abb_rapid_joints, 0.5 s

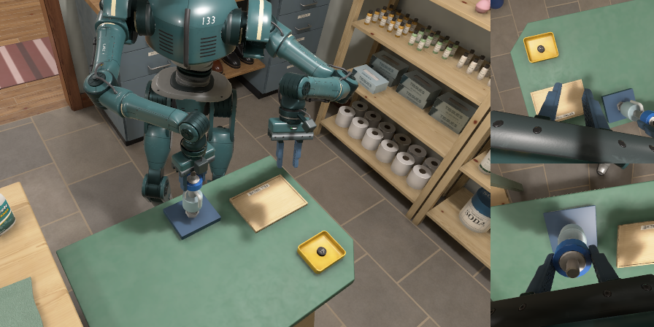R joints 76 -2 -77 66 -108 96 23, 496 61 172, 0 0 -100, -66 75 0, 52. L joints 63 57 -45 111 -116 102 50, 496 313 284, 37 7 -93, 17 -99 -1, 34. Torso joints 448. Base. Camera 1240 127 1038, -69 7 -72, -2 99 11
T_ROB_R: MoveAbsJ [76.2,-1.6,-76.9,65.7,-108.0,96.4,23.1], vmax, fine, tool0;
T_ROB_R: g_MoveTo 52.3;
T_ROB_L: MoveAbsJ [62.6,57.4,-45.0,110.8,-115.5,101.5,49.9], vmax, fine, tool0;
T_ROB_L: g_MoveTo 33.5;
Set_torso [447.7];
Set_base [0.0,0.0,0.0];

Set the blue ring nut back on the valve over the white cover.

T_ROB_R: MoveAbsJ [72.3,-2.2,-71.4,66.6,-114.5,99.3,83.5], vmax, fine, tool0;
T_ROB_R: g_MoveTo 42.9;
T_ROB_L: MoveAbsJ [62.4,57.4,-45.1,110.9,-115.6,101.3,50.0], vmax, fine, tool0;
Set_torso [449.3];
Set_base [0.0,-0.1,0.0];
